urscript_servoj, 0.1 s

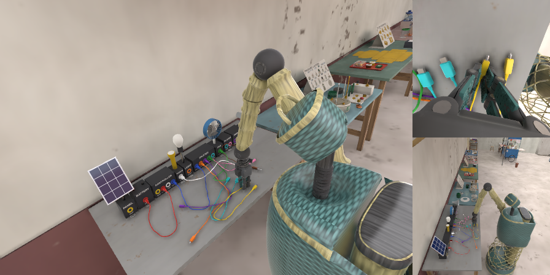R joints 147 -1 4 133 -7 -14 110, 533 -190 20, 0 0 -100, -99 16 0, 12. Torso joints 547. Base. Camera -153 532 976, 68 -51 -52, -66 -74 -14
servoj([2.5595, -0.0147, 0.0715, 2.3210, -0.1300, -0.2448, 1.9225])
rq_move(228)
set_torso([0.547])
set_base([0.000, 0.000, 0.0000])

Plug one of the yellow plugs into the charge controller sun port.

servoj([2.5683, -0.0135, 0.0719, 2.3223, -0.1290, -0.2521, 1.9212])
rq_move(255)
set_base([0.000, 0.000, -0.0003])
